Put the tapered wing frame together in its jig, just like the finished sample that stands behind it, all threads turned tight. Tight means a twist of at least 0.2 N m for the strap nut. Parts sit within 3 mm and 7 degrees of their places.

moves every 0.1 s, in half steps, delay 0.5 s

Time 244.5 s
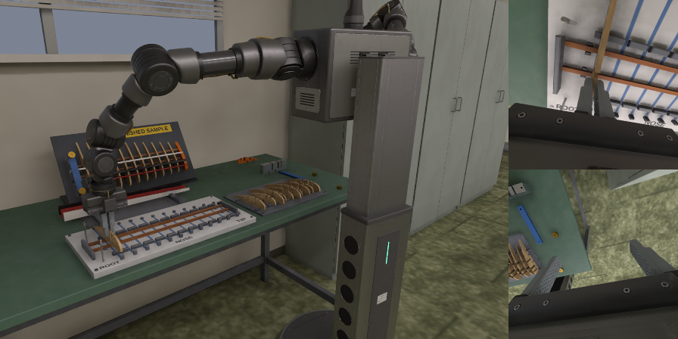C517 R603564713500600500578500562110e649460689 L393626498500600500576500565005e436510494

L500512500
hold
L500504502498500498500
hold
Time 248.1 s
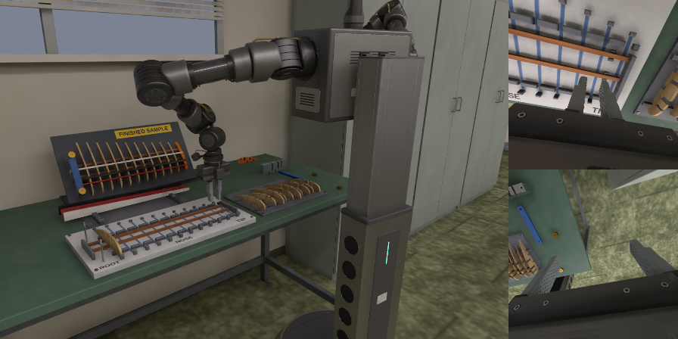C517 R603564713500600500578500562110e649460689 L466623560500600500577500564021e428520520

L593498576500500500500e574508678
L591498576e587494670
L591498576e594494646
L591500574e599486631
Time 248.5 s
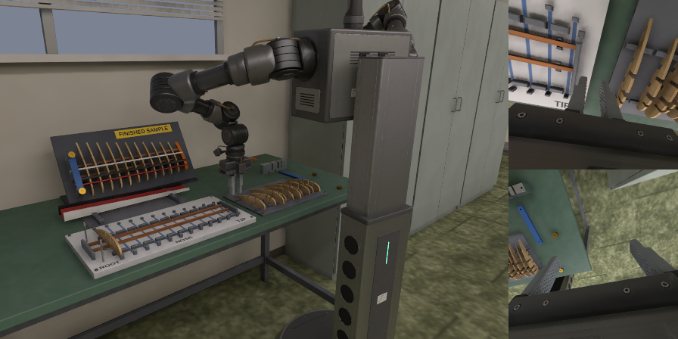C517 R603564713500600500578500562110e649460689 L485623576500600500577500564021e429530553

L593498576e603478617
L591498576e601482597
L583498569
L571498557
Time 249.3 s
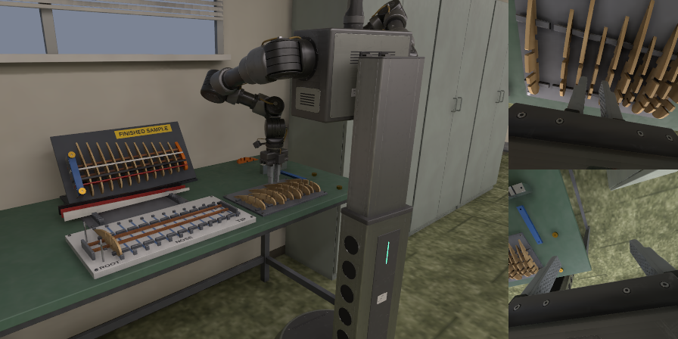C517 R603564713500600500578500562110e649460689 L521623605500600500577500564021e463530612

hold
hold
L502512496
L505526494
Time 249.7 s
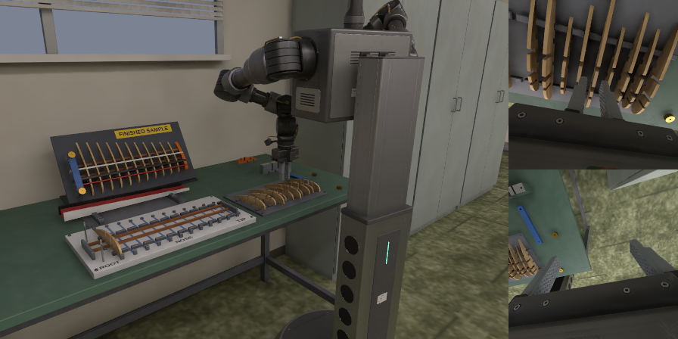C517 R603564713500600500578500562110e649460689 L531623614500600499577500564021e475530619

L505538494
L500540496
L500536496
L500526500
L500514500
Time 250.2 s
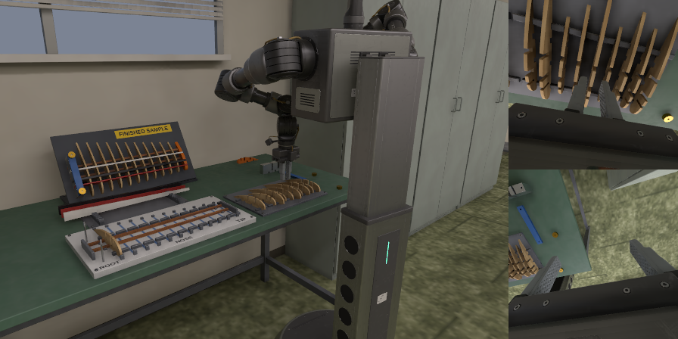C517 R603564713500600500578500562110e649460689 L531623614500600500577500564021e476531620

hold
hold
L500500498500500500479
hold
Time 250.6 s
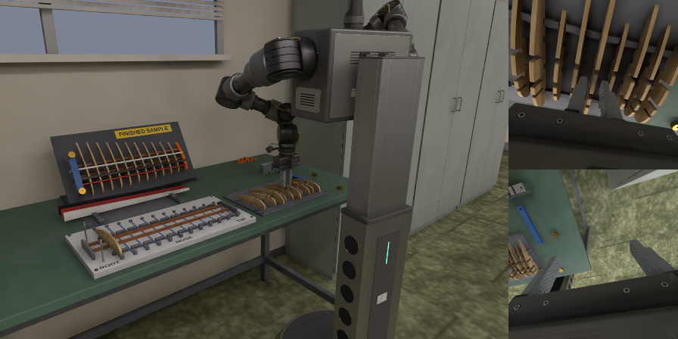C517 R603564713500600500578500562110e650460689 L532631613500600500577500564021e476537618

hold
L500498500
hold
hold
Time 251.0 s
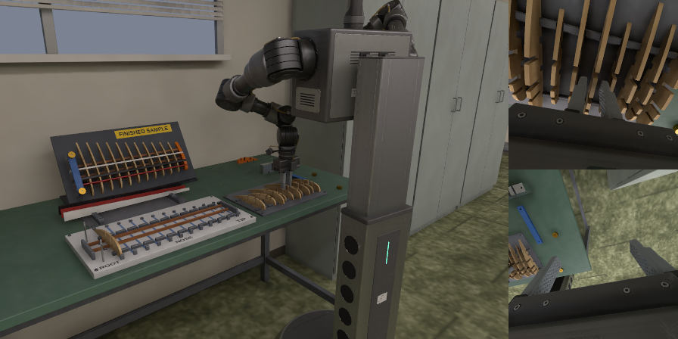C517 R603564713500600500578500562110e650460689 L532633613500600500577500564021e476538617

L500500500
hold
hold
L500486500
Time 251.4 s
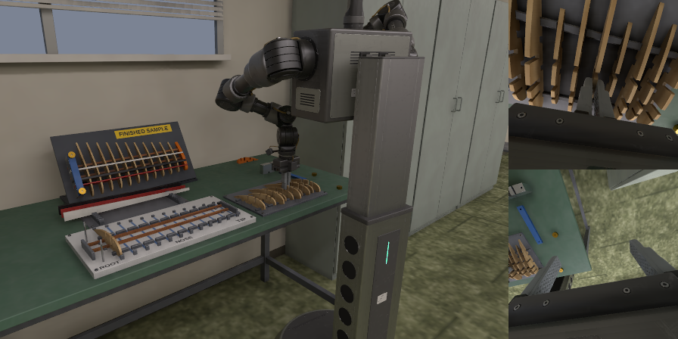C517 R603564713500600500578500562110e650460689 L532633613500600500577500564005e476538617

L500470500
L496448498
L489436491e490444515
L458444474
L427464450
L406482436
L400492434500500500500
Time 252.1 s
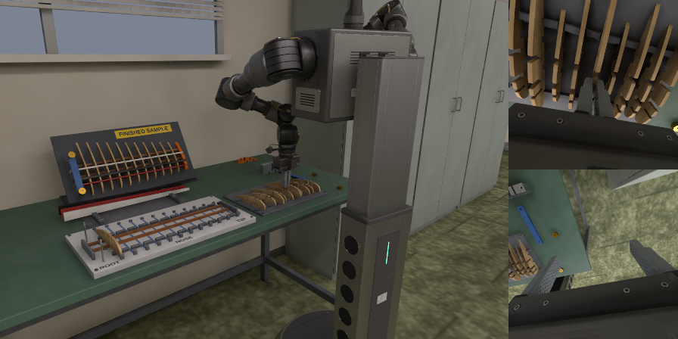C517 R603564713500600500578500562110e650460689 L531630613500600500577500564005e476536618

L400498432
L402502432
L405502430e404490380
L407502430
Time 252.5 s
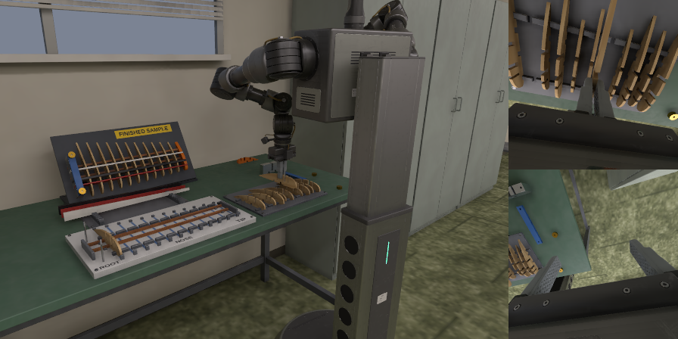C517 R604564714500600500578500562110e650460689 L524619608500600500577500564005e469527616

L407502430
L405504428
L405502426
L407502426
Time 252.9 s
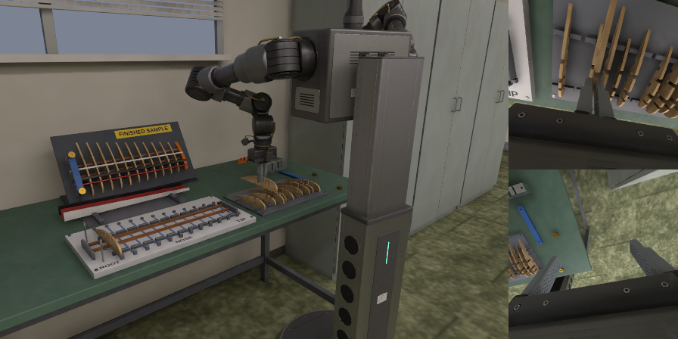C517 R603564713500600500578500562110e650460689 L505618595500600500577500564005e448526598

L407502424e479466327
L411502427
L411502427
L411502425
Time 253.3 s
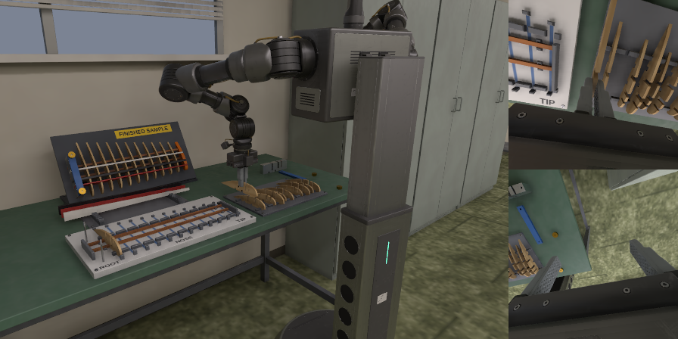C517 R603564714500600500578500562110e650460689 L486619581500600500577500564005e431524569

L409502422
L411502423
L411500423
L413502423
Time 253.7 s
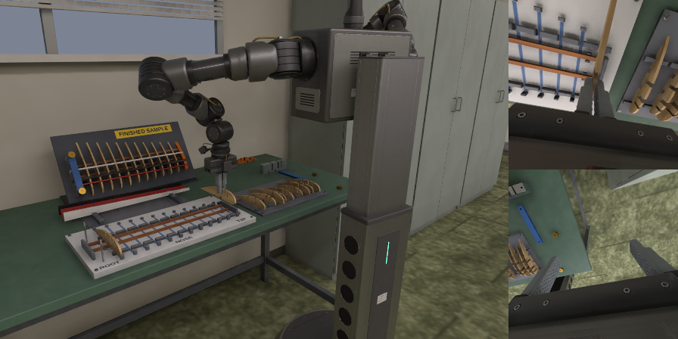C517 R603564713500600500578500562110e650460689 L467620566500600500577500564005e425518534

L413502423
L414502421498500500500
L416502421
L416502421
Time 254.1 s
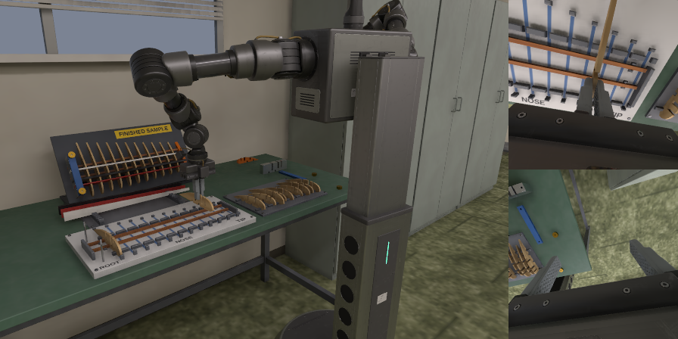C517 R603564713500600500578500562110e650460689 L449620551500600501577499564005e431512506

L416502419
L418502417e514500481
L418502419e509504491
L422504422
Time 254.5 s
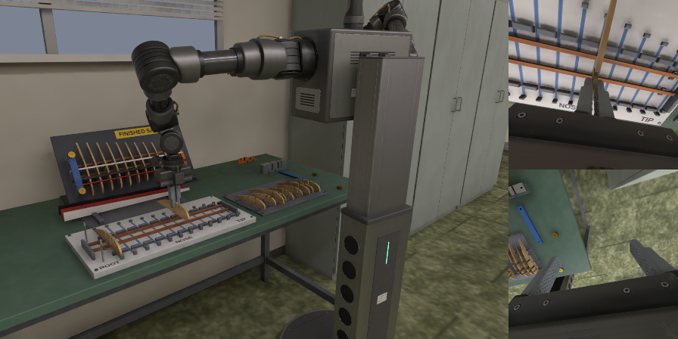C517 R603564713500600500578500562110e650460689 L432620536500600500577499564005e438508491

L434512435
L451522449
L473524473
L489524489
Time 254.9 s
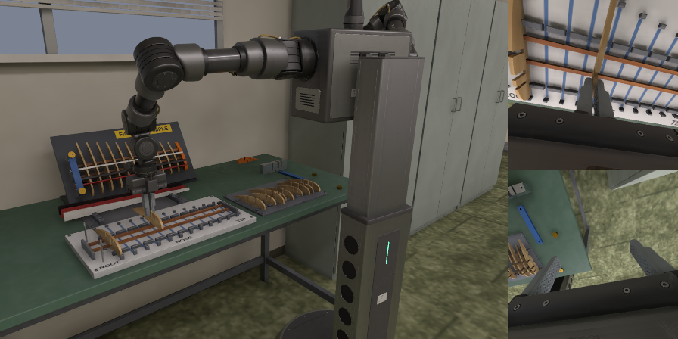C517 R603564713500600500578500562110e650460689 L415621520501600500577499564005e441507486

hold
L502506500
hold
hold
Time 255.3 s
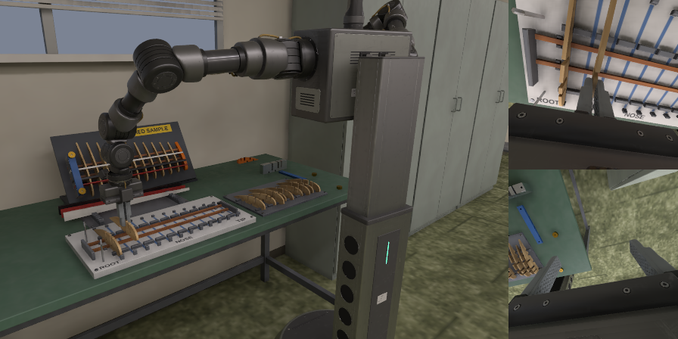C517 R603564713500600500578500562110e650460689 L401623506500600500577499564005e439508488

hold
L500504500
L502508500
L502512498
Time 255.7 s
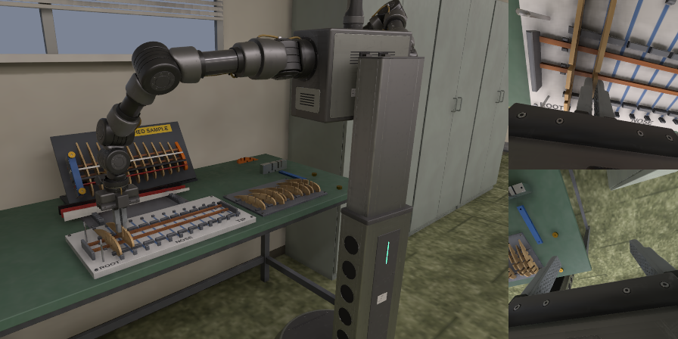C517 R603564713500600500578500562110e650460689 L400627505500600500577500564005e438509491

L502514500
L500514500
L500512502
hold
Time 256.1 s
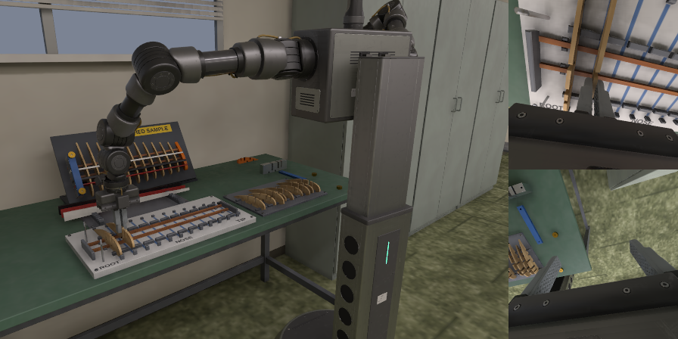C517 R603564713500600500578500562110e649460689 L400627505500600500577500564005e438509491

hold
hold
hold
L500504500500500498513
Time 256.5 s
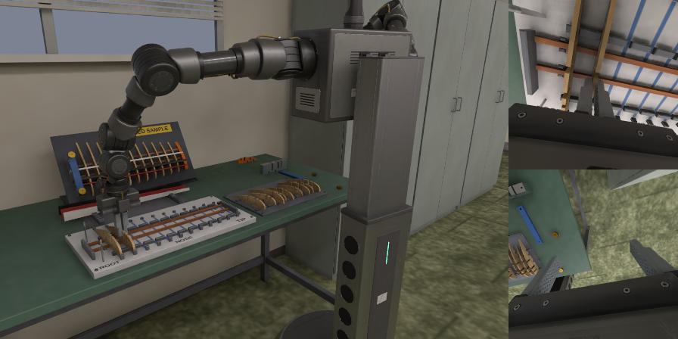C517 R603564713500600500578500562110e649460689 L400630505500600500577500564005e437510493

hold
hold
hold
hold
hold
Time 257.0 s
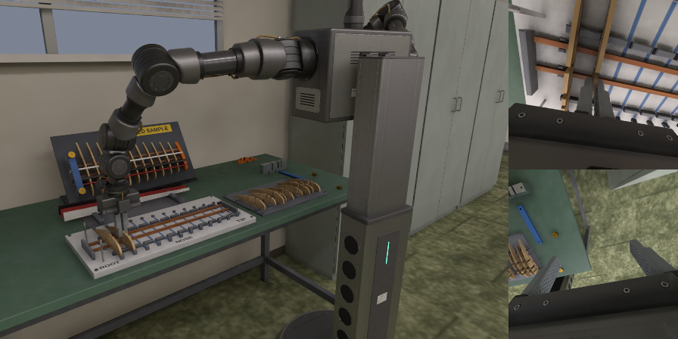C517 R603564713500600500578500562110e649460689 L400630505500600500577500564005e437510493

L502490500
L502478500
L506464505
L515452512
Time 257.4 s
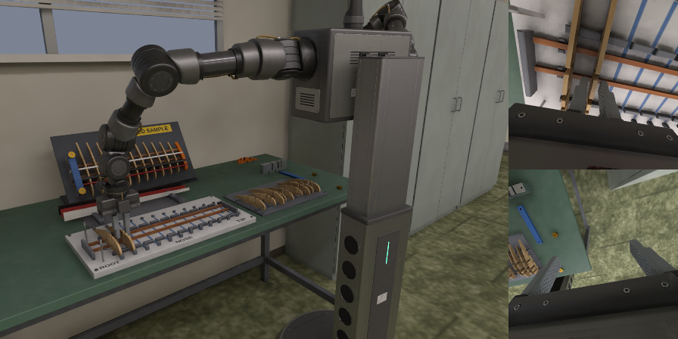C517 R603564713500600500578500562110e650460689 L400631505500600500577500564018e436511494

L537458530500502500503
L565478553
L587494573
L594500580
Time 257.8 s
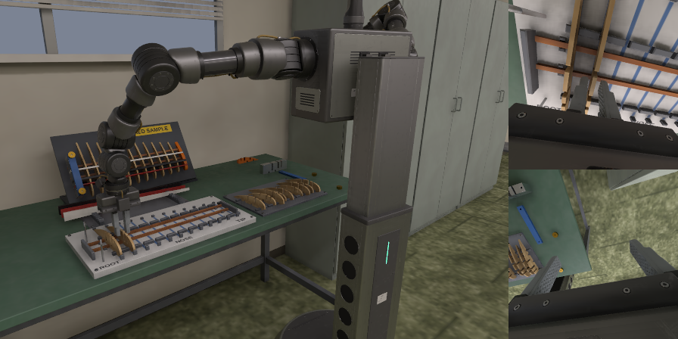C517 R603564713500600500578500562110e650460689 L400628505500600500577500564018e437510493

L592502580
L593502578
L593502578
L595502578
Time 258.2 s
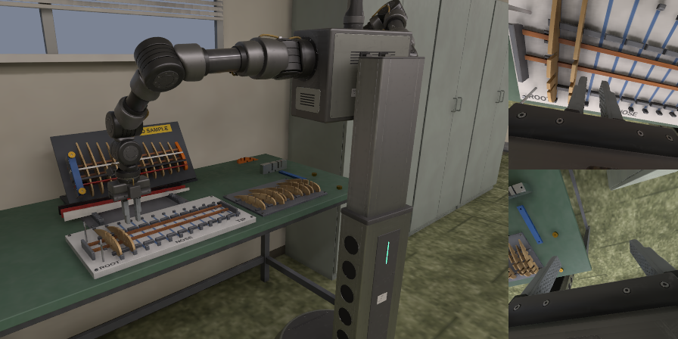C517 R603564713500600500578500562110e649460689 L409622512500600500577500563021e441507486

L594502580500500500500
L594502580
L592502580
L591500578
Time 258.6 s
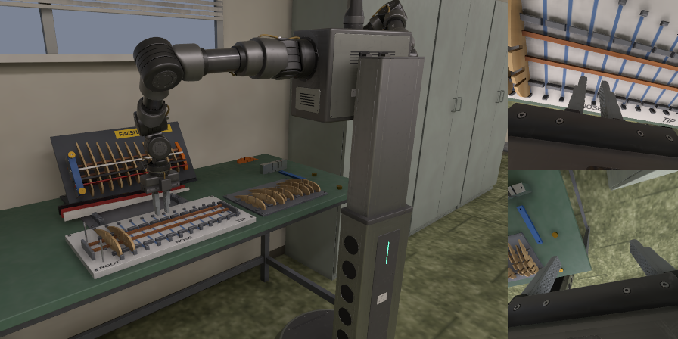C517 R603564713500600500578500562110e649460689 L428622528500600500577500564021e440507487

L593500578e462534615
L595502578
L592502580
L594502580500498500500
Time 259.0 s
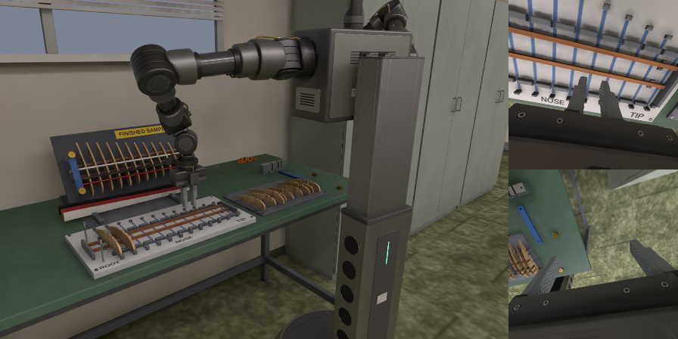C517 R603564713500600500578500562110e649460689 L447622544500600500577500564021e434511498

L594500582
L594500580e525540689
L594500580e545534692
L595500578500500500500e564528683
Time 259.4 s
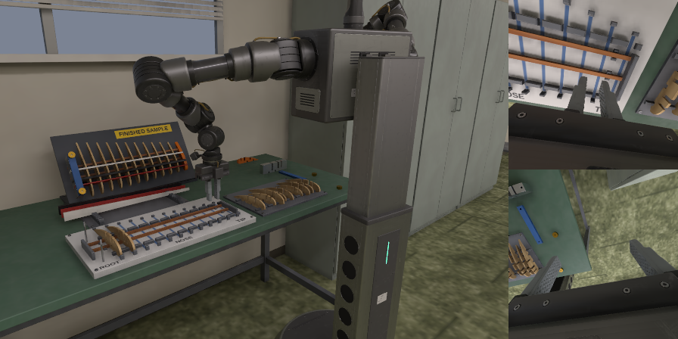C517 R603564713500600500578500562110e649460689 L465622559500600500577500564021e427518520

L595502578e579522671
L593502578e587514654
L587500573
L574500562
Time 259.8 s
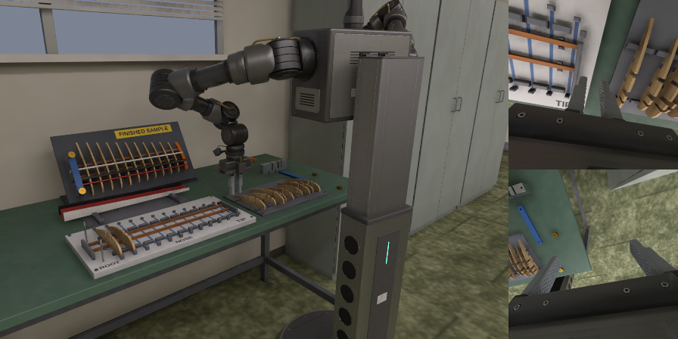C517 R603564713500600500578500562110e649460689 L484623575500600500577500564021e429528555

L558500546
L539500530
L520500516
L507500507502500500500
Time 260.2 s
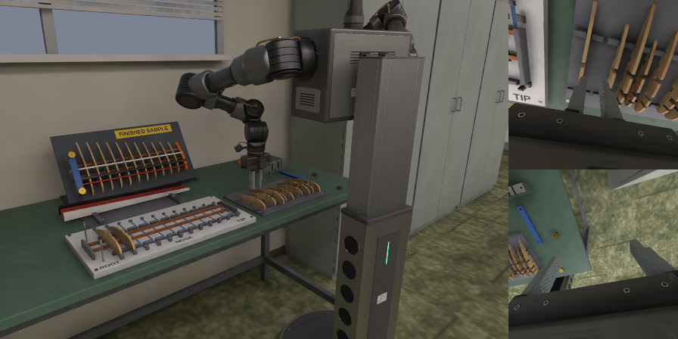C517 R603564713500600500578500562110e649460689 L503623591500600499577500564021e443532589

hold
hold
hold
L500512496
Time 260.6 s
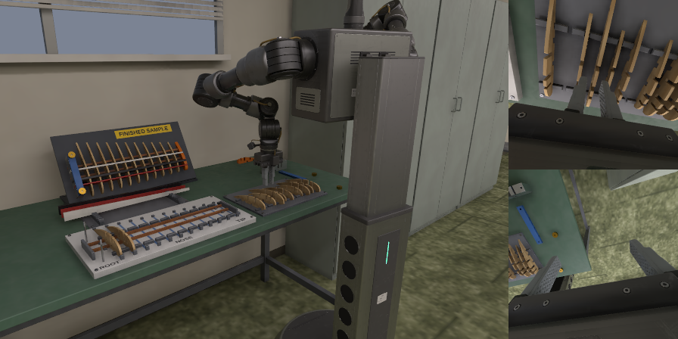C517 R603564714500600500578500562110e649460689 L513623599500600499577501564021e456533604

L503526494
L503538494
L502540496
L500536498
L500526498
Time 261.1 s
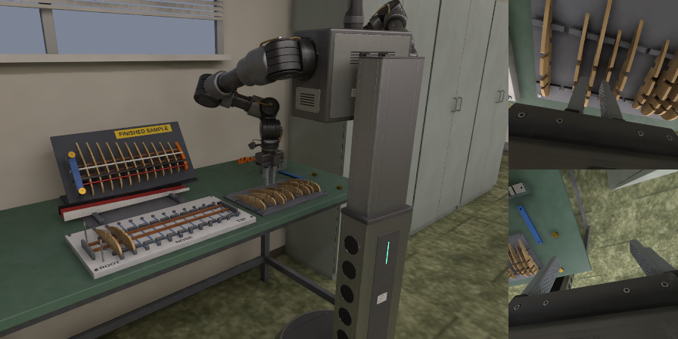C517 R603564713500600500578500562110e650460689 L514623600500600500577500564021e457533605

L500514500
hold
hold
L500500500500500500479
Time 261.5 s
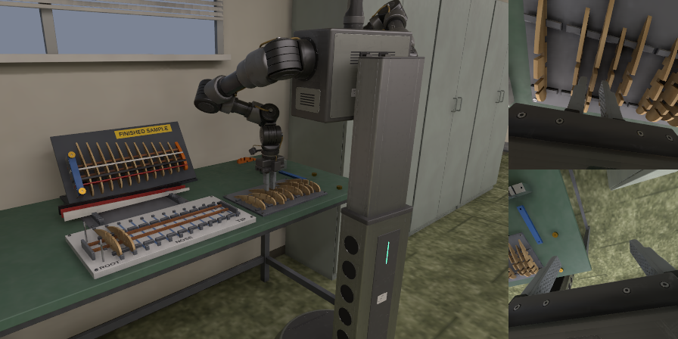C517 R603564713500600500578500562110e650460689 L514629599500600500577500564021e458539603

hold
hold
hold
hold
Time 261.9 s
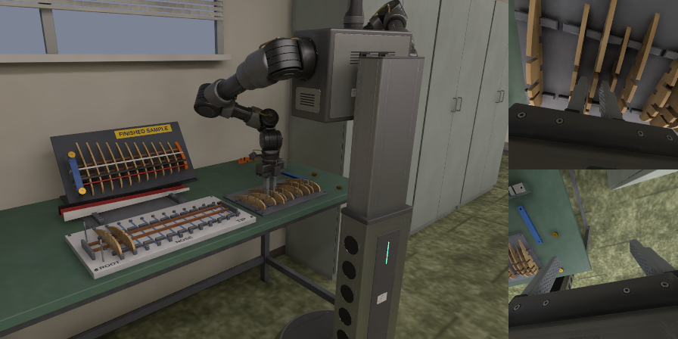C517 R603564713500600500578500562110e650460689 L514633599500600500577500564021e458542601

hold
L500486500
L498470498
L492448495
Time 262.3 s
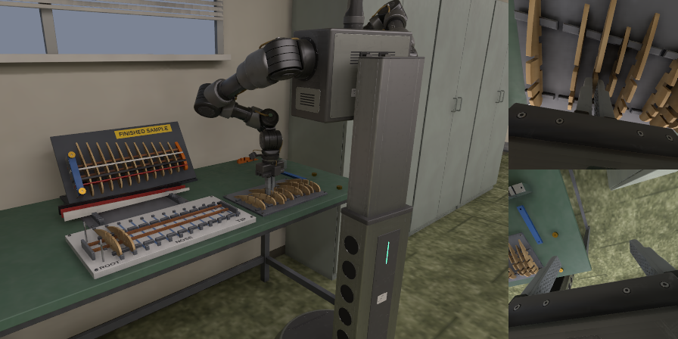C517 R603564713500600500578500562110e650460689 L514633599500600500577500564005e458542601

L481436488e486436519
L451448471e453436483
L421470450e420454432
L402488436
L397496429
L399500429
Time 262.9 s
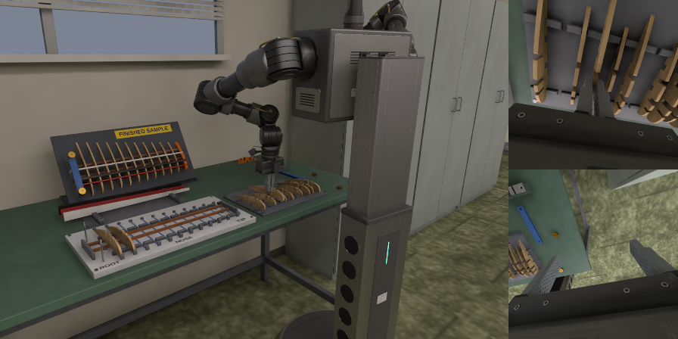C517 R603564713500600500578500562110e650460689 L514628598500600500577500564005e457538603

L403502430
L405500430
L405500430e462464321
L405502428e479460327
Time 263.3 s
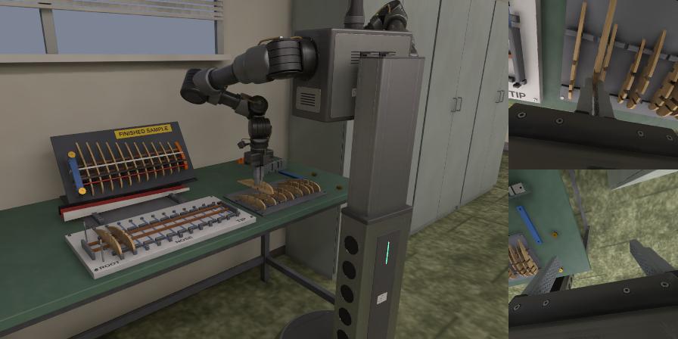C517 R603564714500600500578500562110e650460689 L501620590500600500577500564005e444528592

L407502426
L405502424500500500500
L405502422
L409502422
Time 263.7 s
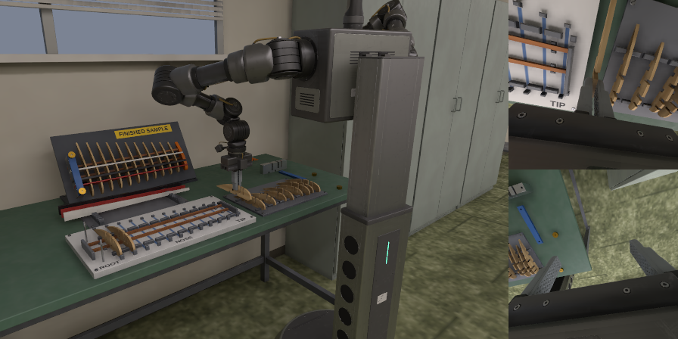C517 R603564713500600500578500562110e650460689 L481620576500600500577500564005e428524558

L411500423
L413500423
L412502421
L412502419
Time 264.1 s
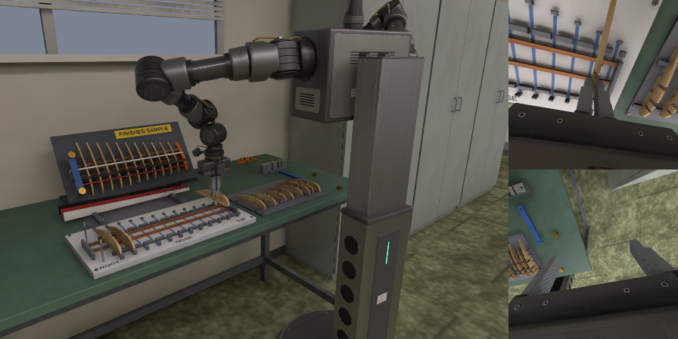C517 R603564713500600500578500562110e650460689 L462621562500600500577500564005e426517524

L414502419500500500500
L414502415
L416500417
L418500417e517496476
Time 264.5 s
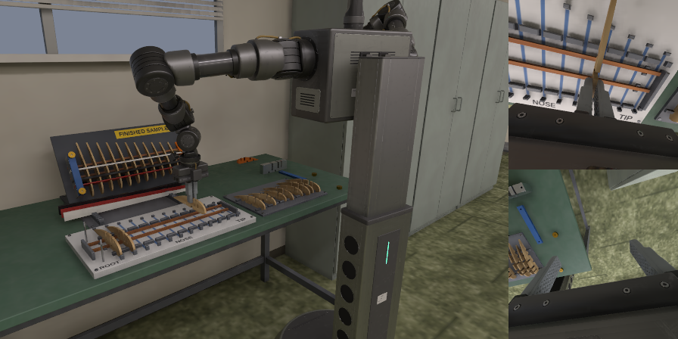C517 R603564713500600500578500562110e650460689 L444621547500600501577500564005e433511501

L422502420e509502487
L435512431e500506500
L451522447e491506511
L473528471
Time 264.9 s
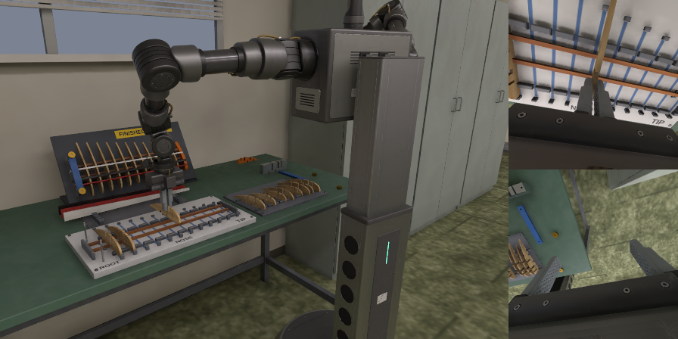C517 R603564713500600500578500562110e650460689 L426622530500600501577499564005e439508489

L489526489
L498514500
hold
hold
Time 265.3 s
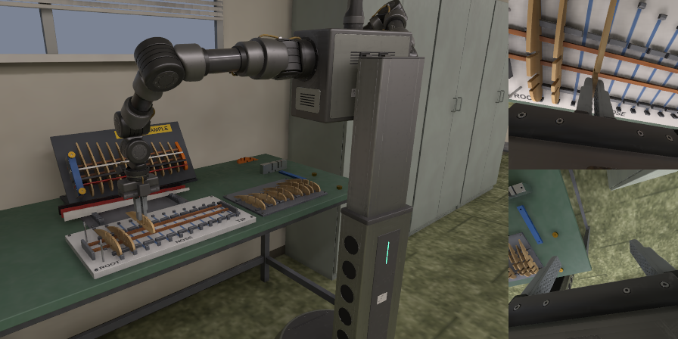C517 R603564713500600500578500562110e650460689 L411622515500600501577499564005e441507486

hold
hold
L500504502
L500510502
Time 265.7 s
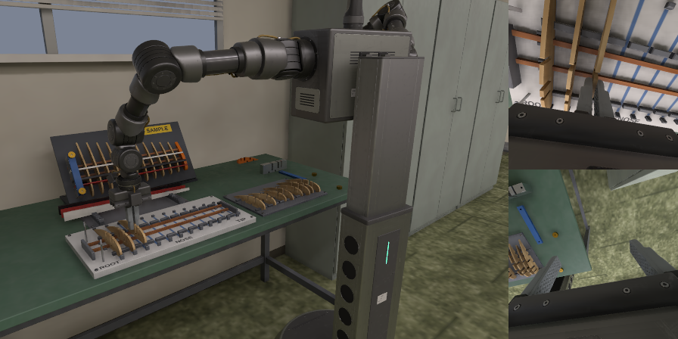C517 R603564713500600500578500562110e650460689 L407627511500600500577500564005e439508489

L502514500
L500514500
L500512500
L500512500498500498500
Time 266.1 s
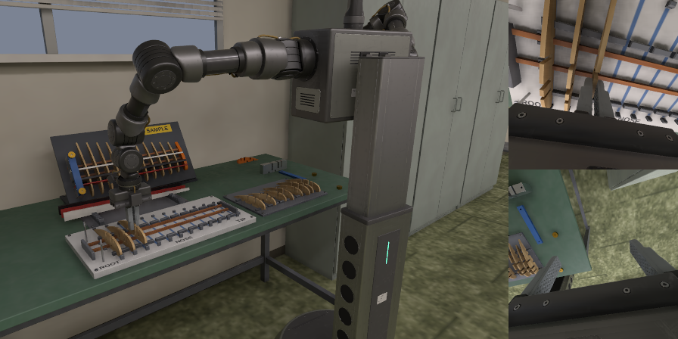C517 R603564713500600500578500562110e650460689 L407627511500600500577500564005e439508489

L500508500
hold
hold
hold
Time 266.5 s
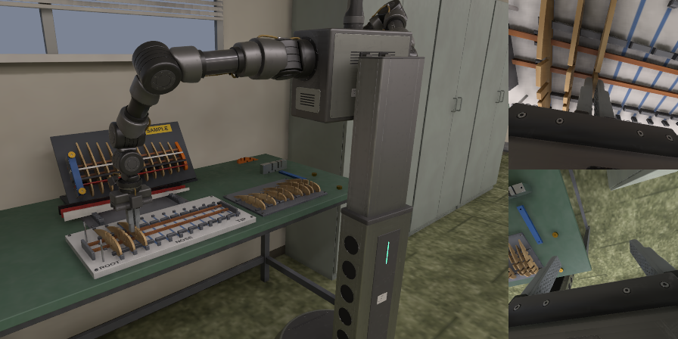C517 R603564713500600500578500562110e649460689 L407629511499600501577500564005e438509490

hold
L500504500500500500513
hold
L500504500
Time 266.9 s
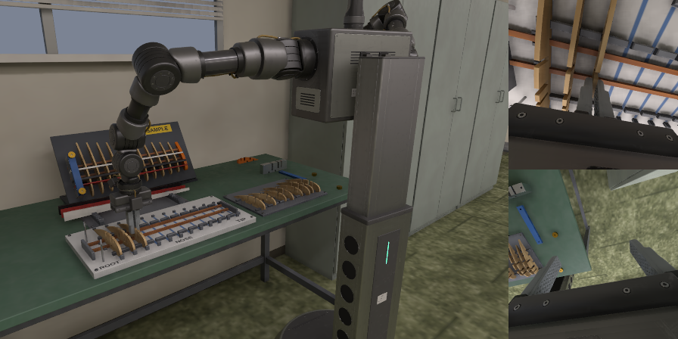C517 R603564714500600500578500562110e649460689 L407631511500600500577500564005e437510492

hold
L502492500
L502478500
L504462504
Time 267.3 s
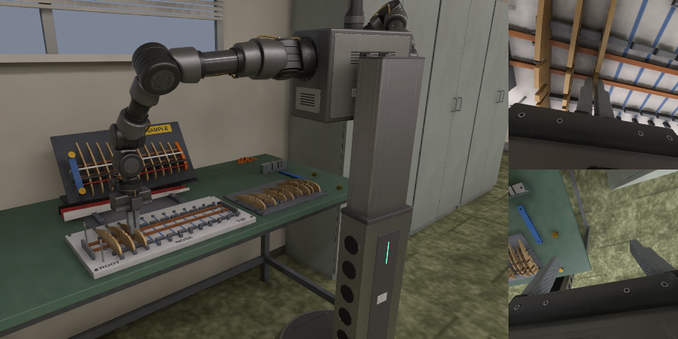C517 R603564713500600500578500562110e650460689 L407631511500600500577500564011e437510492

L511452509
L532458525500500498503
L561476550
L583494571498500500500
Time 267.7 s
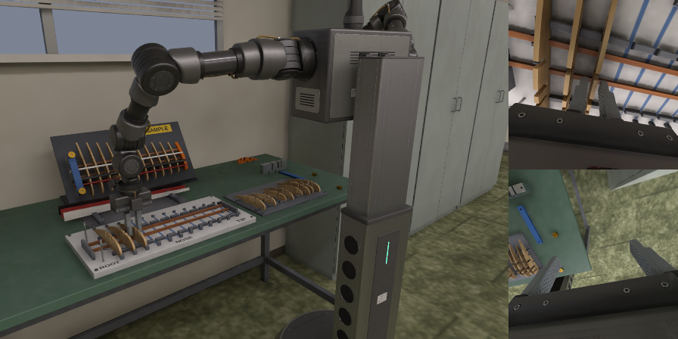C517 R603564713500600500578500562110e650460689 L407631511500600500577500564018e437510492

L593500578
L593502578
L591502576
L591502576
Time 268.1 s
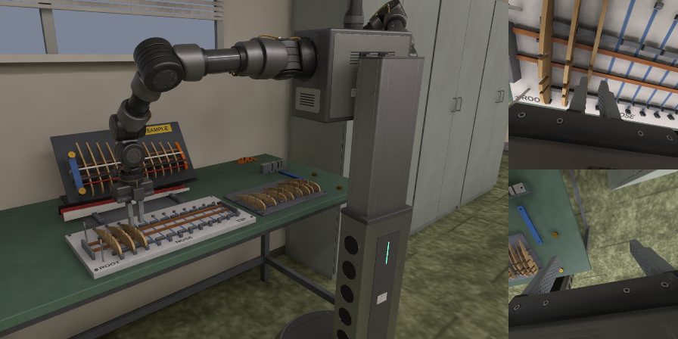C517 R603564713500600500578500562110e649460689 L410623513500600501577500564019e441507486

L591500576
L591500578
L591502578
L589502577
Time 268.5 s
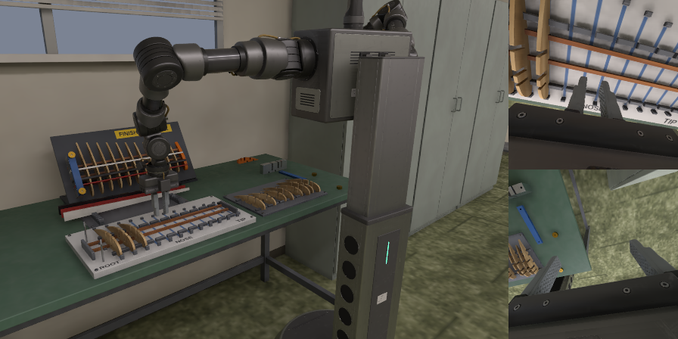C517 R603564713500600500578500562110e649460689 L427622527500600499577501564021e440507488

L591500578e466538615
L593500578e469540632
L593500578502500500500e481544649
L591502578
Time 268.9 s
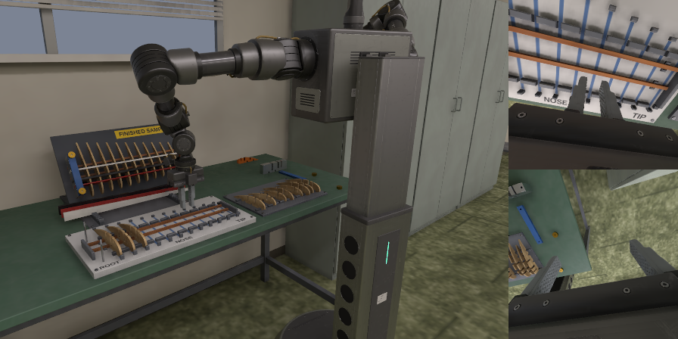C517 R603564713500600500578500562110e649460689 L446622543500600500576500564021e434511498

L591502578
L593500578
L593500578
L591500578e562528681
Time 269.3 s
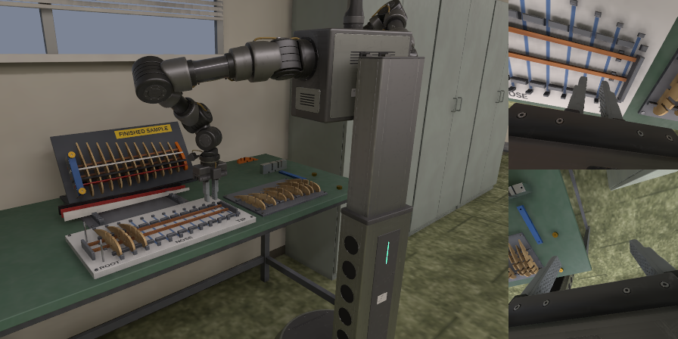C517 R603564713500600500578500562110e649460689 L464622558500600500576500564021e427519520

L593502578e577520675
L593500578
L595500576e596500646
L593500576e601486633
